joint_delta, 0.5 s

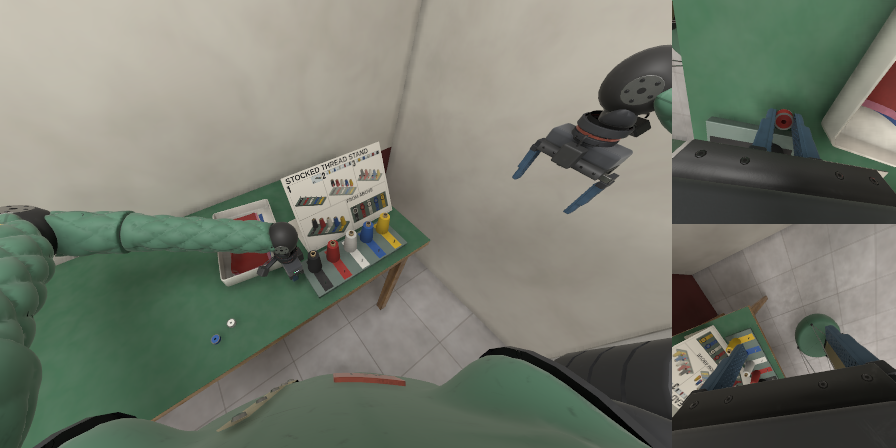R joints 94 99 -82 136 98 -98 110, 443 -515 412, 0 0 -100, -95 -30 0, 110. L joints 71 40 -107 124 61 -76 25, 517 81 39, 0 0 -100, 91 42 0, 23. Torso joints 792. Base. Head -8 50. Camera 136 -15 746, 63 -9 -77, -14 -99 0

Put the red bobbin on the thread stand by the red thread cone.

L549480493545536481391494 B500500500
